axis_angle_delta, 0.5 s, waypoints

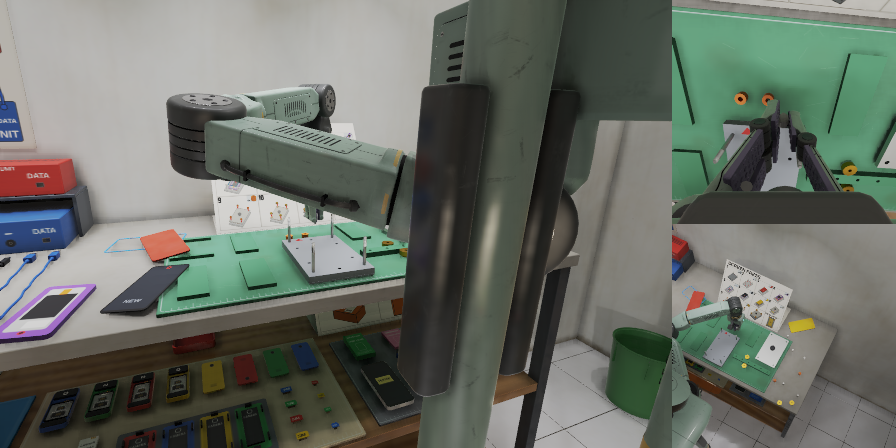R 732 47 70, 1 0 -100, 10 -99 0, 9. Base. Camera -59 284 284, 90 -33 -28, -34 -94 1

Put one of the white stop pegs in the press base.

position: -5.0 2.4 0.5; rotation: -0.01 0.13 -0.99 4.2; gripper: 0.2
base: 0.0 0.0 0.0
